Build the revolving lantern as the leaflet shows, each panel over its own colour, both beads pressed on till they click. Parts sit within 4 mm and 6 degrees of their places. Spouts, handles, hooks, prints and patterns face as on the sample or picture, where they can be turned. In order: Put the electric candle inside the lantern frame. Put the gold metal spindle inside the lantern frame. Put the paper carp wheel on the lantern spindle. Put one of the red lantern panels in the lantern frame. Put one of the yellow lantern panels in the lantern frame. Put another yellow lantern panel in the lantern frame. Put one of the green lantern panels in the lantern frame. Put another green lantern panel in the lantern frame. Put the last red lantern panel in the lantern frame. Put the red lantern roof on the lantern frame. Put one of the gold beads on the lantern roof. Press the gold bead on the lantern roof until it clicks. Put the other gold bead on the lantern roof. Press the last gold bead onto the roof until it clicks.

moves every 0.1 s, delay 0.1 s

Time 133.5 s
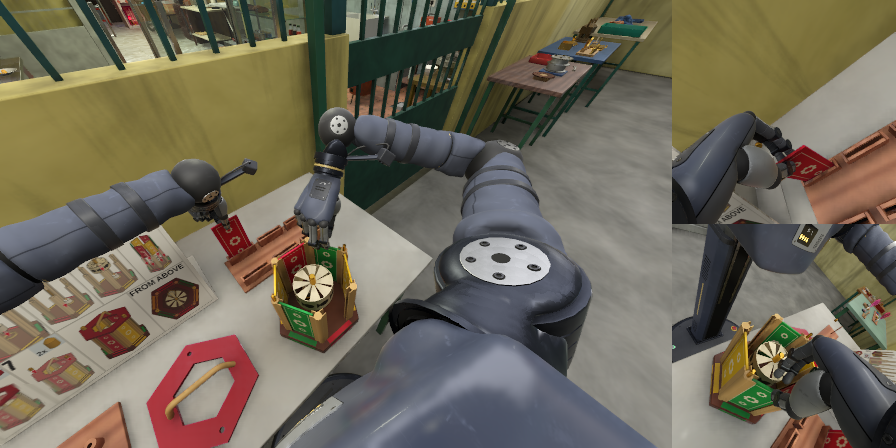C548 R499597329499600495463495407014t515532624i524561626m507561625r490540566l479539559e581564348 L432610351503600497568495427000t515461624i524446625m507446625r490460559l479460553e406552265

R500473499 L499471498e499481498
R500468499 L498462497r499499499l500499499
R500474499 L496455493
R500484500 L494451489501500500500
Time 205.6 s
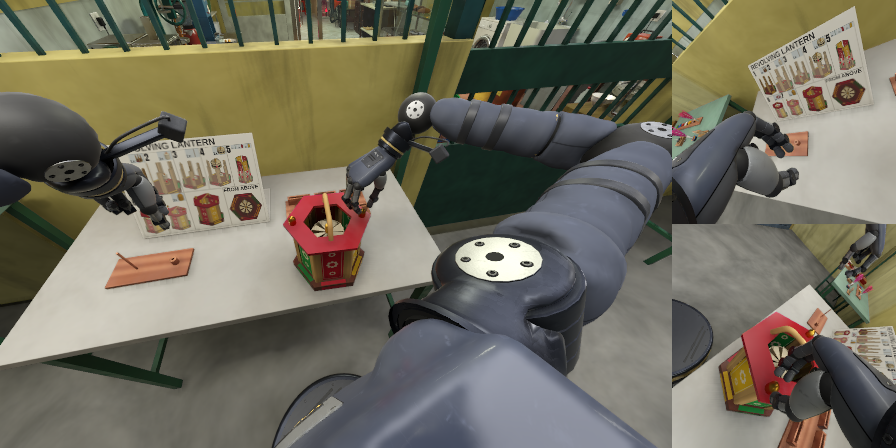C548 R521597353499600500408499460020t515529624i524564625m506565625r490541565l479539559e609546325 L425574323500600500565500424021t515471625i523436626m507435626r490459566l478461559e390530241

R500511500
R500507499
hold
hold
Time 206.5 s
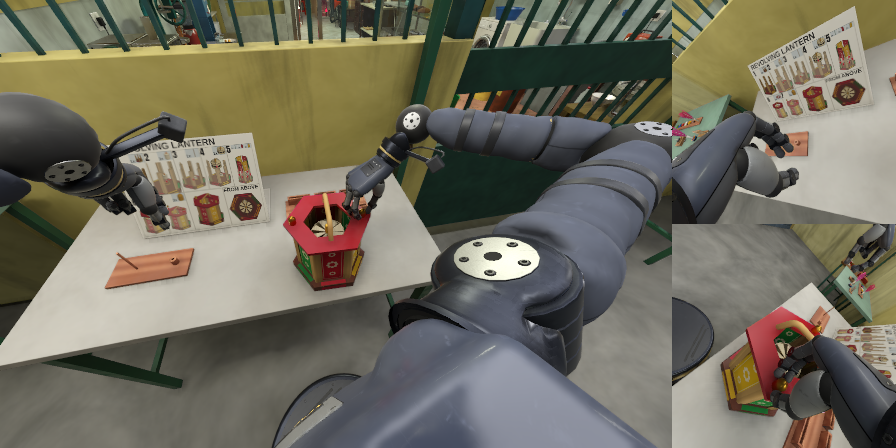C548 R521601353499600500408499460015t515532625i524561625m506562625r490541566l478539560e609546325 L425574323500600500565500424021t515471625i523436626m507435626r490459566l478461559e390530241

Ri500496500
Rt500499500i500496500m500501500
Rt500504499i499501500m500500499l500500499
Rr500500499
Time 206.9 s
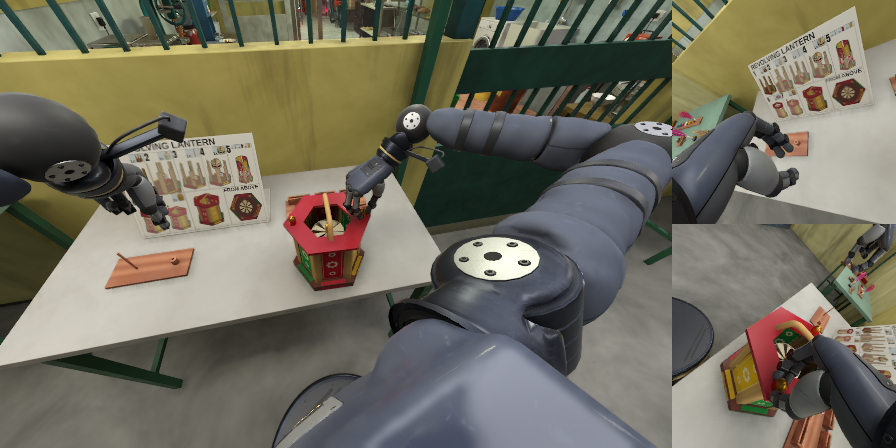C548 R521601353499600500408499460013t515531625i524558625m506560625r490541566l478539560e609546325 L425574323500600500565500424021t515471625i523436626m507435626r490459566l478461559e390530241

R500499501
R500497500
R499496500t500502500l501500499
R499495500
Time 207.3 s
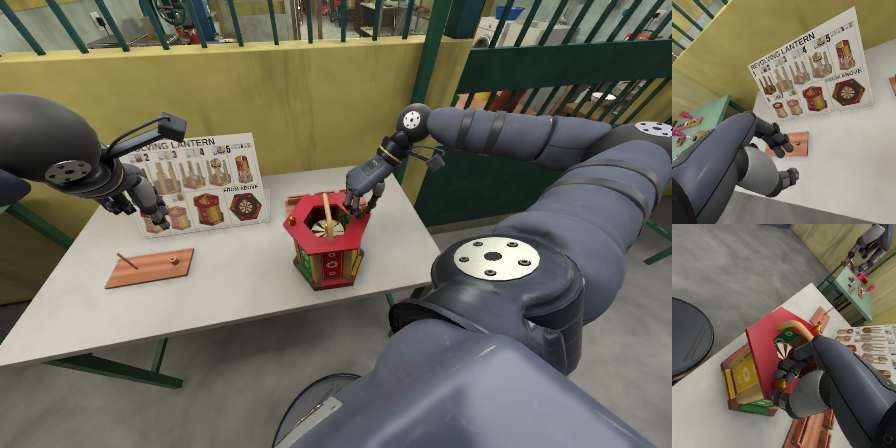C548 R521601353499600500408499460013t515532624i523560626m506561625r491541565l478539559e609546325 L425574323500600500565500424021t515471625i523436626m507435626r490459566l478461559e390530241

R500496500
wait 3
R500499499t500501500
Rt500499500i500501500m500501500
Rt500498500i500503500m500503500
Rt500496500i500504500m500504500
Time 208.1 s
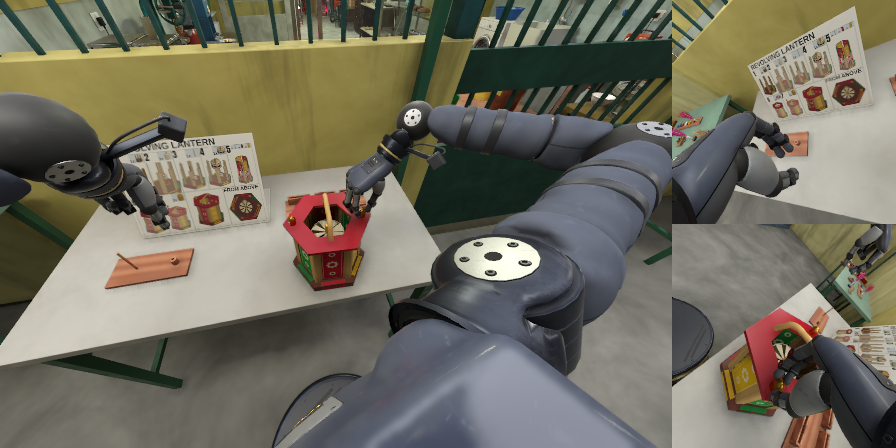C548 R521600353499600500408499460014t515532625i523561626m506560625r491541565l479539558e609545325 L425574323500600500565500424021t515471625i523436626m507435626r490459566l478461559e390530241

Rm500503500
Rt500498500r500500501l500500501
hold
R500499500t500501499
R500494500
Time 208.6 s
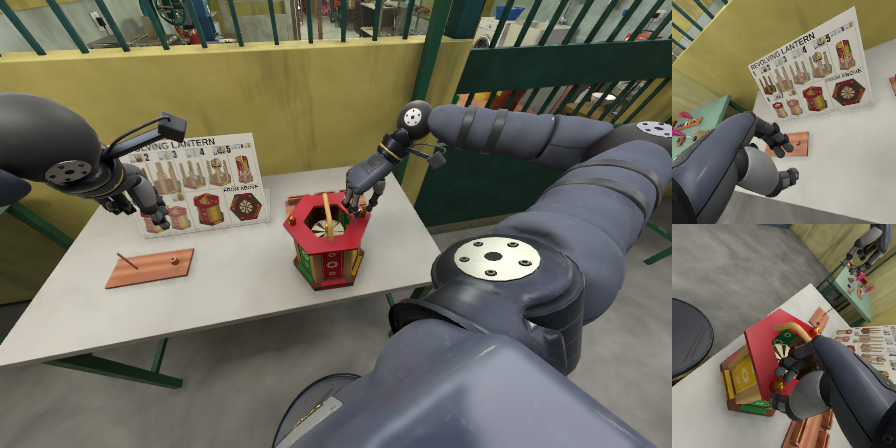C548 R521599353499600500408499460021t515528625i523565626m506564625r491541565l479539559e609545325 L425574323500600500565500424021t515471625i523436626m507435626r490459566l478461559e390530241

R500486499e502505499
R499475495i500499500e502504498
R499467489t500496500i500504500m500505500e502500497
R499465482t500487500i500513500m500513500e503497495
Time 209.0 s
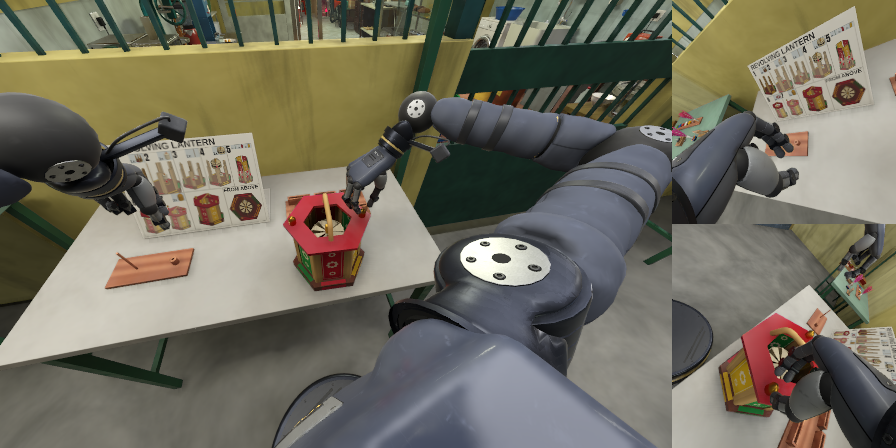C548 R521593352499600500408499460020t515529624i523565626m506564625r491541565l479539559e610547325 L425574323500600500565500424021t515471625i523436626m507435626r490459566l478461559e390530241

R498466477t500479500i500521499m500521500
R498471479t500474500i500525500m500525500
R499477484t501476501i500526500m500526500
R499484489t500479499i500521499m500522500
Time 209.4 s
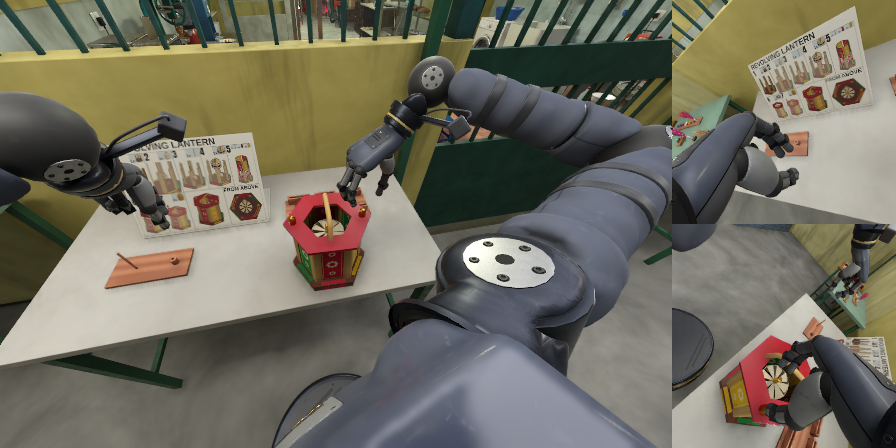C548 R521579344499600501408499460060t515510624i524585626m506584625r491541565l479539559e611545323 L425574324500600500565500424021t515471625i523436626m507435626r490459566l478461559e390530241

R500490493t500486498
Rt500493498
R500499499
hold
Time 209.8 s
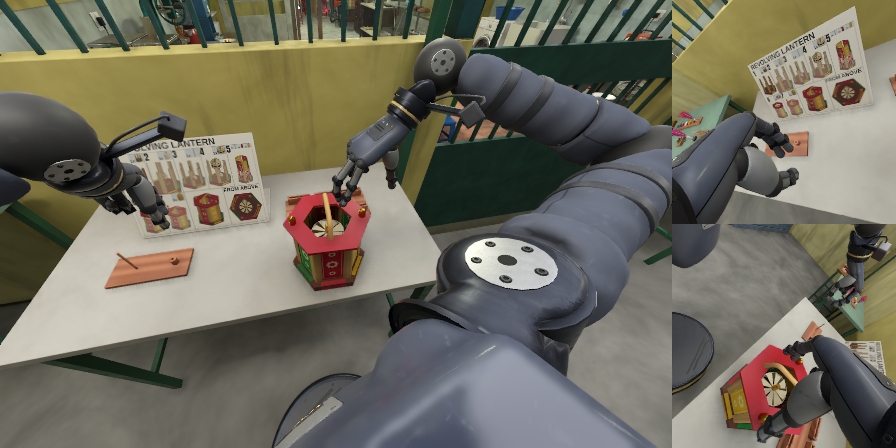C548 R520574341499600500408499460096t515489623i524605625m506606625r491541565l479539559e611545322 L425574323500600500565500424021t515471625i523436626m507435626r490459566l478461559e390530241

hold
hold
hold
hold
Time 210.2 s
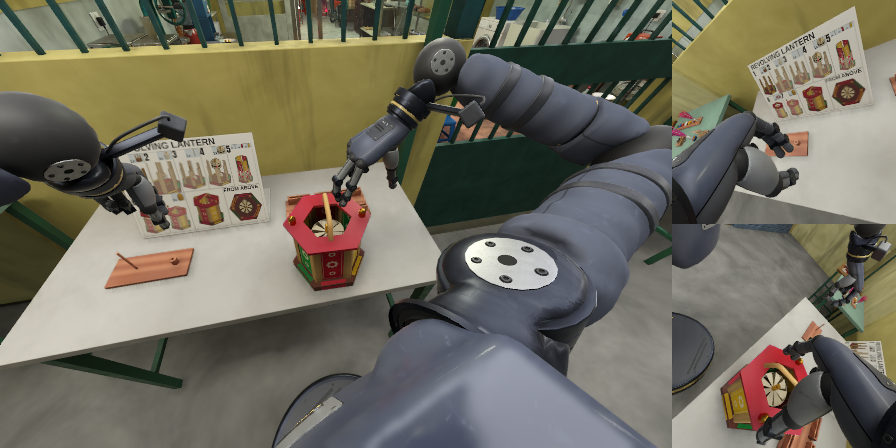C548 R520574341499600500408499460096t515488623i524605624m506606625r491541565l479539559e611545322 L425574323500600500565500424021t515471625i523436626m507435626r490459566l478461559e390530241

hold
hold
hold
hold
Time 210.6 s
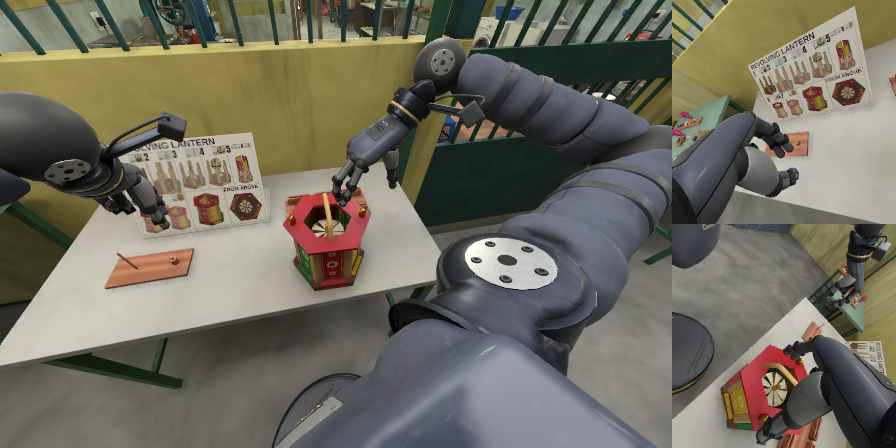C548 R520574341499600500408499460096t515488623i524605624m506606625r491541565l479539559e611545323 L425574323500600500565500424021t515471625i523436626m507435626r490459566l478461559e390530241

done
